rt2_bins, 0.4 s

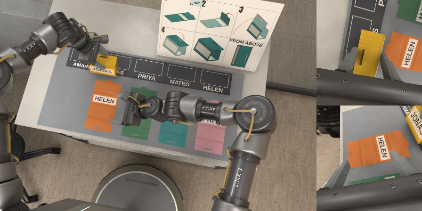R 460 99 875, 2 77 -64, 100 -3 0, 90. L 646 193 865, -2 -34 -94, -100 2 1, 51. Base. Camera 269 -106 1879, 22 5 -97, 17 -99 -1

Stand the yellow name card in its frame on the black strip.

0 128 128 128 128 128 128 46 157 102 124 128 128 128 147 128 128 128
